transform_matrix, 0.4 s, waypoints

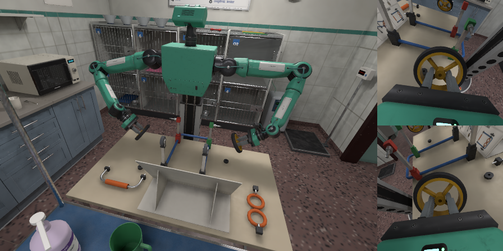R 351 -229 119, -1 77 -63, 98 -10 -14, 30. L 298 382 130, 1 -82 -57, -100 -5 7, 30. Base. Camera 1204 250 761, -84 -17 -52, -23 97 5
right matrix: 0.172 0.985 -0.010 0.351 0.627 -0.102 0.773 -0.229 0.760 -0.140 -0.635 0.119; gripper: 0.030
left matrix: 0.086 -0.996 0.005 0.298 -0.564 -0.053 -0.824 0.382 0.821 0.068 -0.566 0.130; gripper: 0.030
base: 0.000 0.000 0.000

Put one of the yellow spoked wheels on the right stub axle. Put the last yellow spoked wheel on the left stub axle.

right matrix: 0.060 0.998 -0.012 0.285 0.272 -0.004 0.962 -0.192 0.960 -0.061 -0.272 0.159; gripper: 0.021
left matrix: 0.016 -1.000 0.008 0.246 -0.153 -0.010 -0.988 0.356 0.988 0.015 -0.153 0.174; gripper: 0.021
